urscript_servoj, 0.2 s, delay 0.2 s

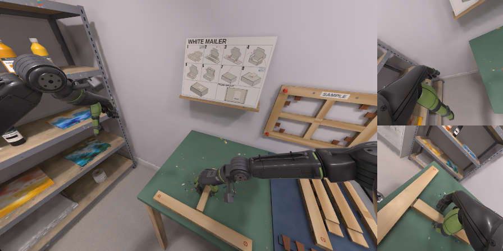R joints 96 37 -122 110 79 -25 8, 424 -57 36, -1 0 -100, 37 93 -1, 35, tips 15 22 124, 24 72 125, 7 72 125, -10 40 66, -21 39 59. L joints 94 64 -61 102 76 -91 35, 502 331 337, 1 0 -100, -100 0 -1, 96, tips 15 12 123, 21 -106 124, 4 -106 125, -13 -107 122, -28 -104 102. Torso joints 397. Base. Camera 112 5 587, 84 4 -54, 5 -100 0
servoj([1.6771, 0.6530, -2.1306, 1.9176, 1.3867, -0.4387, 0.1374]) # right
rq_move(161) # right
set_thumb([0.015, 0.022, 0.124]) # right
set_index([0.024, 0.072, 0.125]) # right
set_middle([0.007, 0.072, 0.125]) # right
set_ring([-0.010, 0.040, 0.066]) # right
set_little([-0.021, 0.039, 0.059]) # right
servoj([1.6446, 1.1113, -1.0634, 1.7845, 1.3251, -1.5958, 0.6030]) # left
rq_move(0) # left
set_thumb([0.015, 0.012, 0.123]) # left
set_index([0.021, -0.106, 0.124]) # left
set_middle([0.004, -0.106, 0.125]) # left
set_ring([-0.013, -0.107, 0.122]) # left
set_little([-0.028, -0.104, 0.102]) # left
set_torso([0.397])
set_base([0.000, 0.000, 0.0000])

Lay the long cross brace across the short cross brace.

servoj([1.7034, 0.6617, -2.1184, 1.9337, 1.4241, -0.4607, 0.1218]) # right
rq_move(160) # right
set_middle([0.007, 0.071, 0.125]) # right
set_base([0.000, 0.000, 0.0001])
